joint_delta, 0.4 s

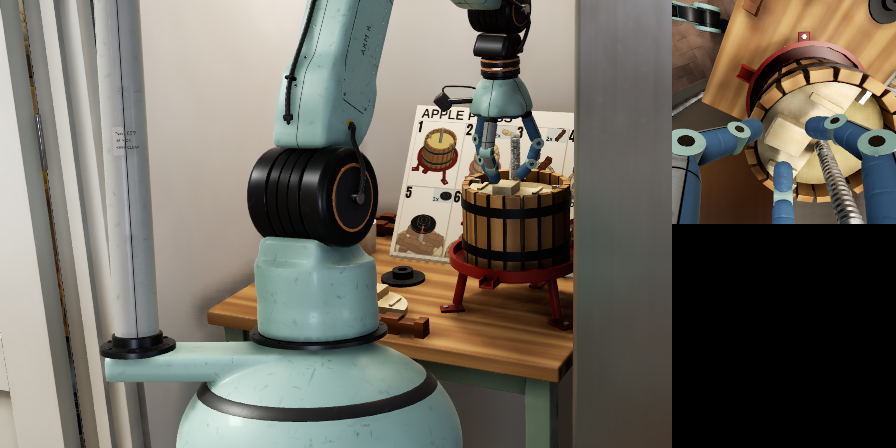R joints 30 17 98 6 56 -9, 411 -235 967, 0 0 -100, 91 -40 0, 42, tips 0 -28 145, 26 14 146, -26 14 146. Torso joints 218. Base. Camera -1304 -189 1423, 95 12 -30, 11 -99 -6

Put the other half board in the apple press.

R425454558490485786506t500497501i502502500m498502500 B500500500
